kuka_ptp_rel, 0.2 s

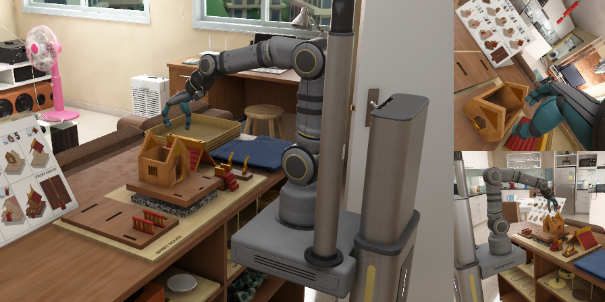R joints 8 -9 1 116 13 34 -24, 473 -14 242, 6 -5 -100, 99 15 5, 48, tips 12 9 105, 20 70 106, 6 69 106. Torso joints 539. Base. Camera -419 1183 728, 48 -80 -36, -86 -52 0

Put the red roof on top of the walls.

PTP_REL {A1 -0.34, A2 3.88, A3 -5.21, A4 -2.72, A5 10.95, A6 2.03, A7 -20.29}
GRIP(48.0)
